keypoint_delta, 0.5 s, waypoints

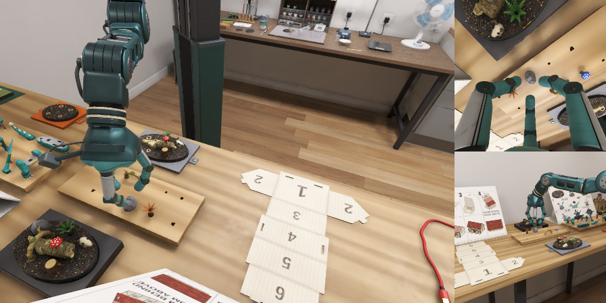R -190 400 323, -1 100 -1, -2 1 100, 36, tips 0 -26 153, 22 13 153, -22 13 153. Base. Camera 477, 3 66 75, 100 -5 0

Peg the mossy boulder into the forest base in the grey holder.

R499540498503500498502499507t500501500i500500500m500500500 B500500500
